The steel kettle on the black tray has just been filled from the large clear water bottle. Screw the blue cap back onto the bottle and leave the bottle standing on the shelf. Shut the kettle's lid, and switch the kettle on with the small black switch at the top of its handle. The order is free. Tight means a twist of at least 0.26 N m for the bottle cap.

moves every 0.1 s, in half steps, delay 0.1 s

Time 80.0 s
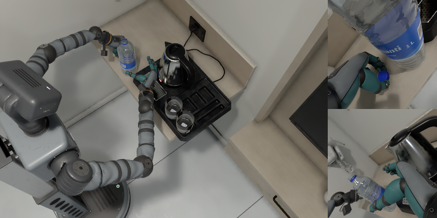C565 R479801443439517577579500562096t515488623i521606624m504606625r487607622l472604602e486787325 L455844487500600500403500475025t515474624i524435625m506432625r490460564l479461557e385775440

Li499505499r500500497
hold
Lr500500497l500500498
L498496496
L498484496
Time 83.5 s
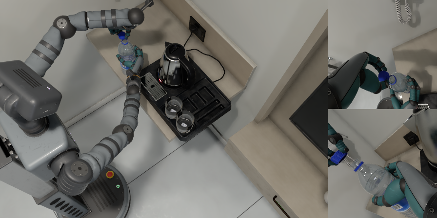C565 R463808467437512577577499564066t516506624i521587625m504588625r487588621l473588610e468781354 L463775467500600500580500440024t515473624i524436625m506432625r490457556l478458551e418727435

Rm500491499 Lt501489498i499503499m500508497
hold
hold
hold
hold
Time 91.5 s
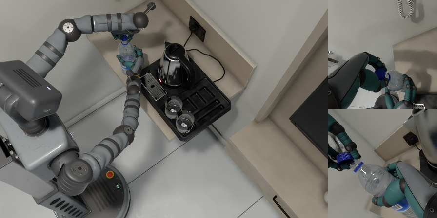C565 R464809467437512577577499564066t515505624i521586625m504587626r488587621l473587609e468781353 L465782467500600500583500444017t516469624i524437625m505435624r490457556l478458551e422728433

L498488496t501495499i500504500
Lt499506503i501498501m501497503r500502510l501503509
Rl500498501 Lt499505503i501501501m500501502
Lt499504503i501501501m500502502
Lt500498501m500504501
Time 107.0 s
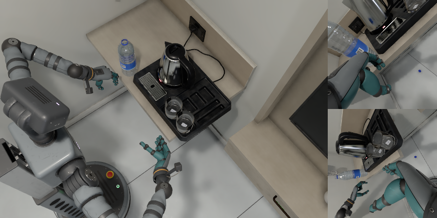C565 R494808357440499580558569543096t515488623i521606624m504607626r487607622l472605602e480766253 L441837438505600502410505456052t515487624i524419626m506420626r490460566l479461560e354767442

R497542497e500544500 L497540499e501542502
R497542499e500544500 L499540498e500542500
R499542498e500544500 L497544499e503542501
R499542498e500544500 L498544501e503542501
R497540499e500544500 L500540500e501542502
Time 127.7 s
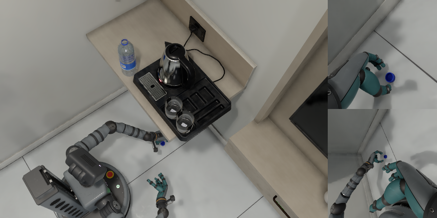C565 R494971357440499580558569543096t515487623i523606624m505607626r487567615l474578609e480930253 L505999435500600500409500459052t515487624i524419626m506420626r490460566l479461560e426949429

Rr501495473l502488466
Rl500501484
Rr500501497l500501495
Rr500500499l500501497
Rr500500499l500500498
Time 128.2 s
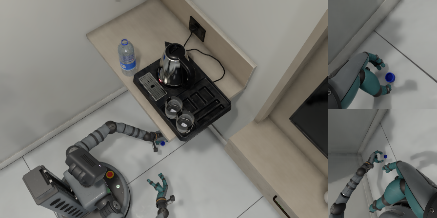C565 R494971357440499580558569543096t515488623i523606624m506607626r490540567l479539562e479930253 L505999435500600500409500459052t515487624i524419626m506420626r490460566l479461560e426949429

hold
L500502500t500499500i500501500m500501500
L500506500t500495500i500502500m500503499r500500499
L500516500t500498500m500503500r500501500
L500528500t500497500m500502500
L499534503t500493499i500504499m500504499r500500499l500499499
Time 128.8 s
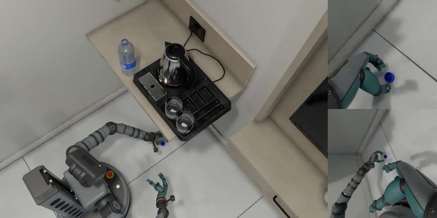C565 R494971357440499580558569543096t515488623i523606624m506607626r490540566l478539560e479930253 L506999435500600500409500459047t515484624i524421626m506423625r490460566l479461560e427951428

L499534503t500499500i500501500m500501500r500499500l500499500
L501528502t500494499i500504499m500504499r500499499l500500499
L501520502t500503500i500500501m500499500r500500501l500500501
L500510500m500499500
hold
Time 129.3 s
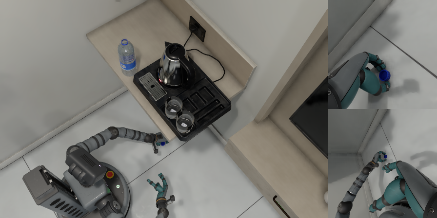C565 R494971357440499580558569543096t515488623i523606624m506607626r490540566l478539560e479930253 L506999435500600500409500459039t515479624i524425625m506426625r490459565l479461559e429958423

L498500501
Li500499499
Lt500496500i500507499m500504500
Lt500496501i500506500
Li500505500m500504500
Lt500496500i500505500m500504500
Lt500495500i500506500m500504501
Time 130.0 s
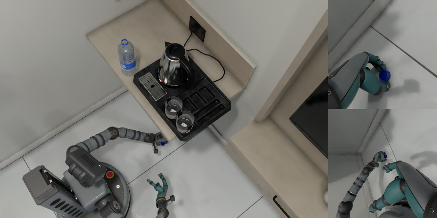C565 R494971357440499580558569543096t515488623i523606624m506607626r490540566l478539560e479930253 L506999436500600500409500459036t515479624i524429626m506428625r490460566l479461560e429958423

Lm500504500
Lt500495500i500505500m500505500
Lt500499500i500501500m500505500
Lm500505500
L499500498t500496499i500503499m500501499
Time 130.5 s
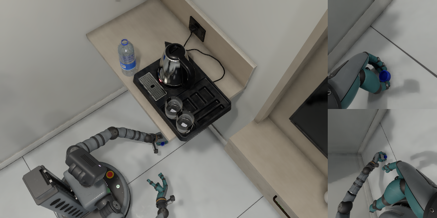C565 R494971357440499580558569543096t515488623i523606624m506607626r490540566l478539560e480930253 L506999436500600500409500459028t515477625i524434626m506434625r490460566l479461560e429958423

Lt501489498i499506499m500502499r500500498l500500498
Lt501484496i499508498m500504498r500500497
Lt501483496i499508498m500506498l501500497
Li499509497m500507497r500500497
Lr500500497l501499497
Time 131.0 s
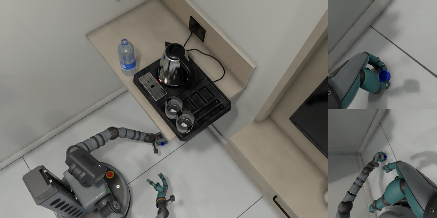C565 R494971357440499580558569543096t515488623i523606624m506607626r490540566l478539560e480930253 L506999436500600500409500459025t515475624i524435626m506434625r490460564l479461558e429958423

Lt502485497
Li498508498r500500497l500500498
Lt503485496r500500497l500500498
hold
Lr500499497l500499498
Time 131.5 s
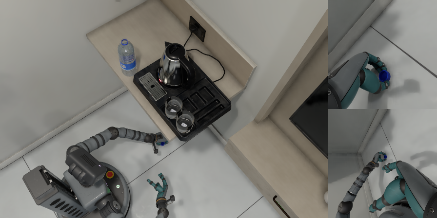C565 R494971357440499580558569543096t515488623i523606624m506607626r490540566l478539560e480930253 L506999436500600500409500459025t514475624i524435625m506434625r491460559l479460554e429958423

hold
hold
Lr499499499l500499498
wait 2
Rt500509501i500492501m500495499 L495492498r500498499
Rt500515501i500487501m500490499 L491480495
Rt500516501i500486501m500488500 L486462493
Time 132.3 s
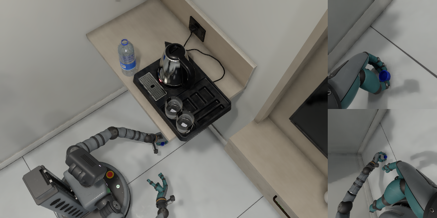C565 R494971357440499580558569543096t515489623i523604625m506606625r490540566l478539560e479930253 L505999435500600500409500459025t515475624i524435626m506434625r490458556l478458551e428957423

Rt500513500i500488500m500487500 L480450489499500498500
Rt500512500i500488500m500487501 L475440487497504493500
Rt500507500i500490500m500488500 L470438483492506488500
Rt500506500i500496500m500495500 L467440480486508480500
Ri500497500m500495500 L465446476481512473500
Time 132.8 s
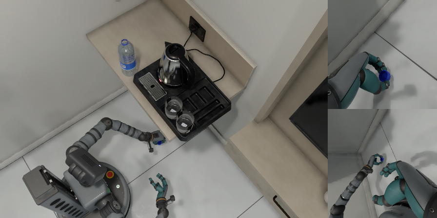C565 R494971357440499580558569543059t515511624i523583625m506586625r490540566l478539560e480930253 L500999432505600498408504461025t515475624i524435626m506434625r490457556l478458551e418948436

Rt500503500m500499500 L463452473479516468500
Rt500510499i500494499m500495499r500500498l501501498 L463454473477518464500
Rt500501500i500499500m500499500r501500500l501500500 L463456473477518464500
Rt500498500i501501500m500498500r500500501 L463456473476518462500
Rr500500501 L463456473476518462500
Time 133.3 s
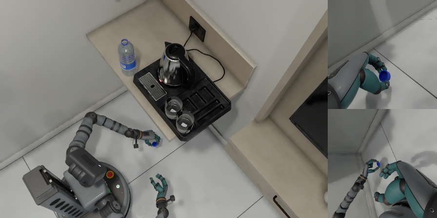C565 R494971357440499580558569543046t515518624i523577625m506580625r490540565l479539558e480930253 L491999425533591477408526471025t515475624i524435626m506434625r490457556l478458551e394951444

L463458473476518462500
L466458474476518462500
L464460475477516464500
L464460475476516462500
L466458474476518462500
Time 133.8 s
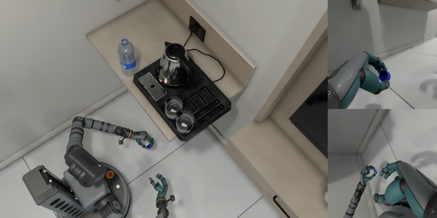C565 R494971357440500580558569543052t515513624i524580625m506580625r490540566l479539559e480930253 L483999417554571454416550477025t515475624i524435626m506434625r490457556l478458551e374961441

R495500504 L468460473476518462500
R492500510 L469460475476516462500
R485502520 L469458475476516462500
R477504528498500501500 L470458472476518462500
R472504535 L472460471477516464500
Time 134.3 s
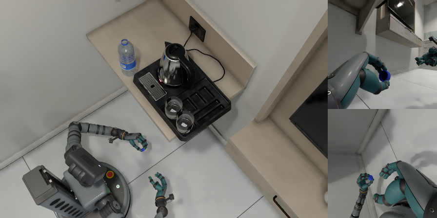C565 R492972359440500580558569543052t515513624i524580625m506580625r490540566l479539559e480932253 L473989408565533431437573475025t515475624i524435626m506434625r490457556l478458551e368968435

R468504541 L475462470479514468500
R467502544 L482464466484512474500
R468504541 L490468463489510481500
R468504541 L496474462492506488500
R468504541 L500482467
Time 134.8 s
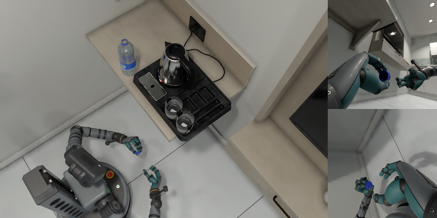C565 R485973370440500580557570543052t515513624i524580625m506580625r490540566l479539559e484942258 L468978400561504421454583469025t515475624i524435626m506434625r490457556l478458551e370974431

R471504537 L503488477
R477502532 L502492486
R484502523 L501496493
R491500513
R495500504 L499500498
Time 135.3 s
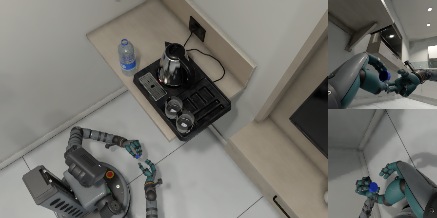C565 R477974380440500580557570543052t515513624i524580625m506580625r490540566l479539559e488950265 L468974393559500420456584468025t515475624i524435626m506434625r490457556l478458551e370976430

R498500501
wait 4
R500500500
hold
hold
R494500507
R489500514
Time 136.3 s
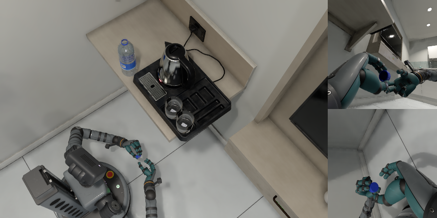C565 R476974381440500580557570543052t515513624i524580625m506580625r490540566l479539559e489951266 L468974393559500420456584468025t515475624i524435626m506434625r490457556l478458551e370976430

R482500524
R476500530t500503500i500497500m500498500
R478500530t500504500i499498500m500499500
R482500524t500508500i499496500m500497500r500500498l500500499
R488500517t500501500i500499500m501500500r499500500l500501500
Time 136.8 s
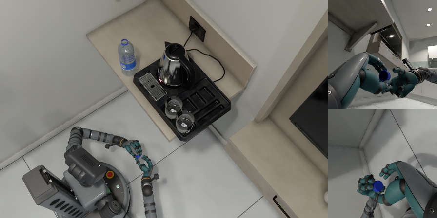C565 R472974388440500580557570543049t515515624i524578625m506579625r490540566l479539559e490959272 L468974393559500420456584468025t515475624i524435626m506434625r490457556l478458551e370976430

R493498508t500504500i500497500m500497500r500500499
R497500503t500499500i500499500m500499500r500500501l500500501
Rt500499500
hold
Rt500502500i500497500m500498500
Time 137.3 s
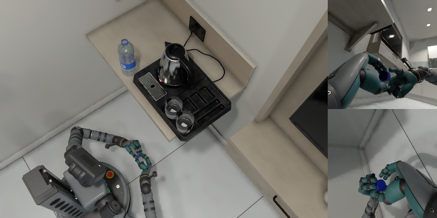C565 R470974390440500580557570543044t515518624i523576625m506577625r490540566l479539560e490962275 L468974393559500420456584468025t515475624i524435626m506434625r490457556l478458551e370976430

Rt500504500i500495500m500495500
R499498498
Rt500504500i500495500m500495500
Rt500504500i500495500m500495500
Ri500495500
Rt500504500i500495500m500495500
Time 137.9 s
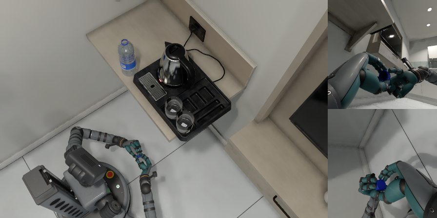C565 R470974390440500580557570543032t515523624i523569625m506570625r490540566l479539560e490962275 L468974393559500420456584468025t515475624i524435626m506434625r490457556l478458551e370976430

Rt500504500i500495500m500495500
Rt500499500i501500500 Lt503485497
Rt500504499i500498499m500499499l500500499
Rt500510498i499496499m500498499r500500497l500500498
Rt501515497i499493498m500496498l501500497
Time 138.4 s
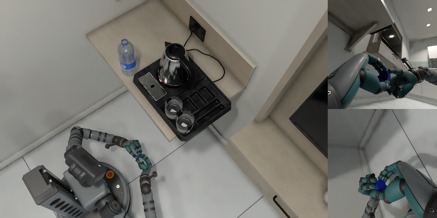C565 R470974390440500580557570543028t515523624i524566625m506566625r490540566l478539559e490962275 L468974393559500420456584468025t516475624i524435626m506435625r490457556l478458551e370976430

Rr500500497
Ri499492498m500493498r500500497l501501497
Rr500500497
Rt500513497l501500498
Rr500500497l500500498
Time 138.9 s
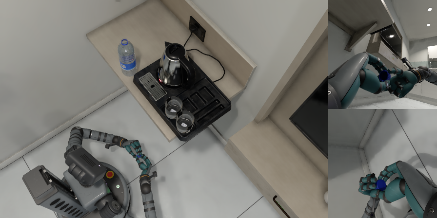C565 R470974390440500580557570543025t516525624i524565625m506566625r490540561l479540555e490962275 L468974393559500420456584468025t516475625i524435626m506435625r490457556l478458551e370976430

Lt501488497i499507498m499505498
Ri499493498r500501497l500500498 Lt500496499i500502499m500502499
Lt500501500i500499500m500499500
Rl500501498 Lt500501500i500498500m501498500
Lt501502500i500498500m500498500
Rr499501499 Lt501502500i500497500m500498500
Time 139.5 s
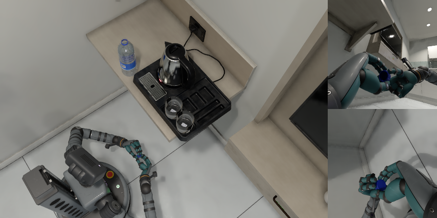C565 R470974390440500580557570543025t515525624i524565625m506566625r490541557l479540552e490962275 L468974393559500420456584468029t515477625i524434626m506433625r490457556l478458551e370976430

Lt500505500i500493500m500495500r500501501l500501501
Lt499506500i500491500m500492500r500501502
Rr500501499l500501499 Lt499504500r500502506l500501504
Lr500501504l501503505
Lr500502507l501502506
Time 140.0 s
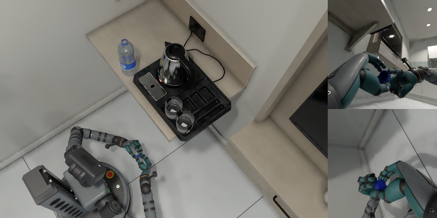C565 R470974390440500580557570543025t515525624i524565625m506566625r490542557l478541551e490962275 L468974393559500420456584468041t516482625i524426626m507427625r490458557l478459551e370976430

Lr500501505
L498500501t500502500i500498500m500497501l500499503
L496500506r500500502l500500502
L491500513
L482498524
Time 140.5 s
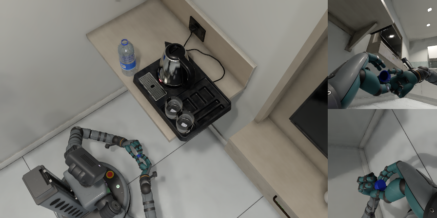C565 R470974390440500580557570543025t515525624i524565625m506566625r490542556l478542551e490962275 L467974393559500420456584468047t515484625i524422626m507422626r490460565l479461559e370975430

L474498534
L467500544
L464500547
L471500537
Rt502514497i499494499r500501500 L481500526
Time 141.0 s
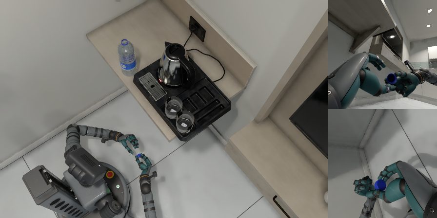C565 R470974390440500580557570543025t515525624i524565625m506566625r490542556l478542551e490962275 L460974403560500420456584468048t515485625i524422626m507422626r490460566l479461559e364970433

L491498513
hold
hold
hold
hold
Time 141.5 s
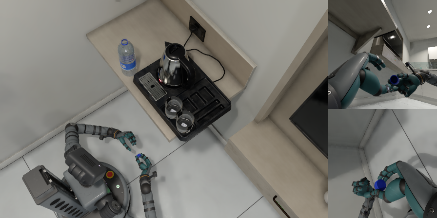C565 R470974390440500580557570543025t516525624i524565626m506566625r490543556l478542551e490962275 L457974407559500420456584468048t515485625i524422626m507422626r490460566l479461559e363968434

hold
L501500497
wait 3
R500498500 L500498500
R500494500e501490502 L500492500e503492501
R500486500e500482500 L500486500e503486501
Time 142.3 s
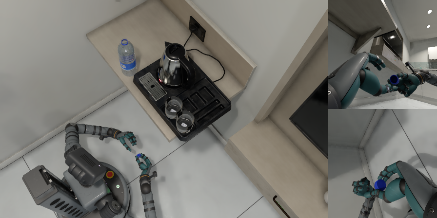C565 R470974390440500580557570543025t516525624i524565626m506566625r490543556l478542551e490962275 L458974407559500420456584468048t515485625i524422626m507422626r490460566l479461559e363969434

R500480500e500478500 L497482499e502482499
R500476500e500476500 L499476498e502476499
R499470498e500470500 L500468500e503470501
R499462498e500464500 L500462500e502464499
R498456501e501458502 L499456498e500460500
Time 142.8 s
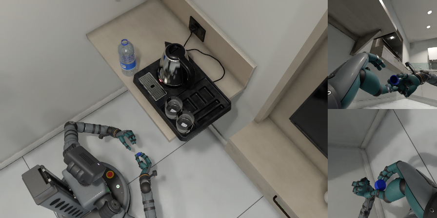C565 R470967390440500580557570543025t516525624i524565626m506566625r490543556l478542551e490955275 L458967407559500420456584468048t515485625i524422626m507422626r490460566l479461559e363962434

R498452501e501456502 L499452498e500456500
R500448500e503454501 L500448500e499454503
R499450498e502456499 L500450500e501456502
R499458498e500460500 L500458500e502460499
R500460500e500460500 L498458501e502460499
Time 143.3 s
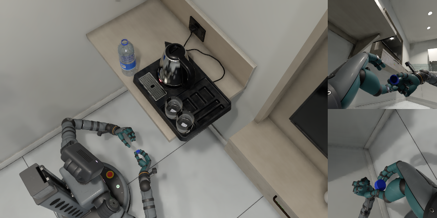C565 R470953390440500580557570543025t516525624i524565626m506566625r490543556l478542551e490943275 L458953407559500419456584468048t515485625i524422626m507422626r490460566l479461559e363950434

R500460500e500460500 L497458499e502460499
R499458498e500458500 L499458498e503460501
R499458498e500460500 L499458498e503460501
R500460500e500460500 L500460500e502462499
R500460500e501460502 L500460500e502462499
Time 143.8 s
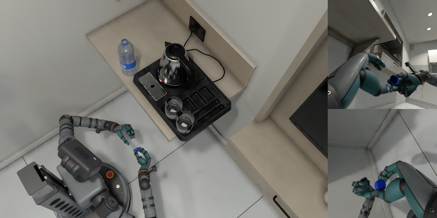C565 R470942390440500580557570543025t516525624i524565626m506566625r490543556l478542551e490931275 L458942407559500419456584468048t515485625i524422626m507422626r490460566l479461559e363938434

R500460500e500460500 L499462498e503462501
R497458499e500460500 L499458498e503460501
R497458499e500460500 L500458500e502460499
R500458500t500513497i499493498e500458500 L500456500e502460499
R500458500e500458500 L500458500e502460499
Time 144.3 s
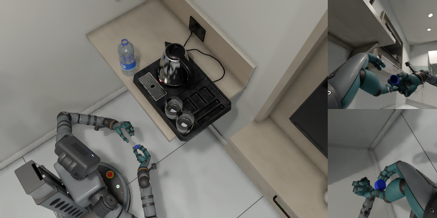C565 R470931390440500580557570543025t516525624i524565626m506566625r490543556l478542551e490920275 L458930407559500420456584468048t515485625i524422626m507422626r490460566l479461559e363927434

R499456498e500458500 L499458498e503460501
R499458498e500460500 L499458498e503460501
R500460500e500460500 L497460499e502460499
R500460500e501458502 L498458501e502460499
R499460498e500458500 L500458500e503460501
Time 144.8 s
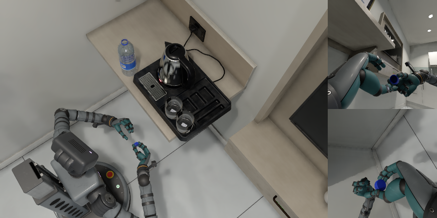C565 R470919390440500580557570543025t515525624i524565626m506566625r490543556l478542551e490908275 L458919407559500420456584468048t515485625i524422626m507422626r490460566l479461559e363915434

R499458498e500460500 L499458498e503460501
R497458499e500460500 L499458498e502462499
R498458501e501460502 L499458498e502460499
R500456500e501458502 L499456498e503460501
R499460498e500460500 L500460500e503462501
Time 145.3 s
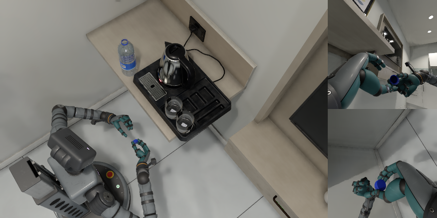C565 R470907390440500580557570543025t515525624i524565626m506566625r490543556l478542551e490896275 L458907407559500419456584468048t515485625i524422626m507422626r490460566l479461559e363903434

R499460498e500462500 L500460500e503462501
R499460498e500462500 L499460498e502462499
R499460498e500460500 L497460499e502462499
R499462498e501460502 L497460499e502462499
R500462500e501462502 L499462498e504462500
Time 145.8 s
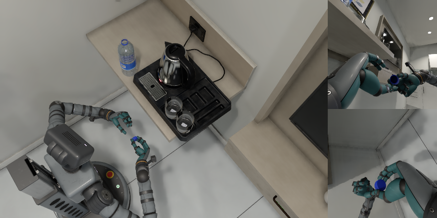C565 R470896390440500580557570543025t515525624i524565626m506566625r490543556l478542551e490885275 L458896407559500420456584468048t515485625i524422626m507422626r490460566l479461559e363892434

R500460500e501462502 L500462500e504462500
R497458499e501460502 L500458500e502462499
R497458499e501458502 L499456498e502460499
R499458498e500458500 L499458498e502460499
R499458498e500460500 L499458498e503460501
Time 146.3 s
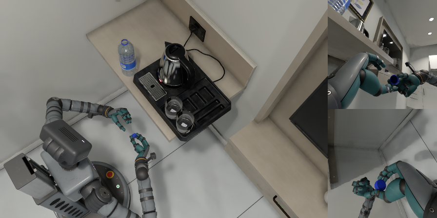C565 R470886390440500580557570543025t515525624i524565626m506566625r490543556l478542551e490874275 L458886407559500420456584468048t515485625i524422626m507422626r490460566l479461559e363881434

R499460498e500462500 L499460498e503462501
R500466500e500464500 L499466498e504466498
R500474500e498464501 L497472499e505468498
R497480499t502513497m499493497e498474501 L497480499e505476498
R497484499e500484500 L499486498e504488498
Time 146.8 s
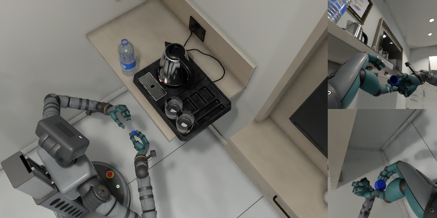C565 R470876390440500580557570543025t515525624i524565626m506566625r490543556l478542551e490863275 L458875407559500420456584468048t515485625i524422626m507422626r490460566l479461559e363870434

Re501494502 L499492498e503496501
R499496498
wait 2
L500498500
hold
R499496498 L499496498
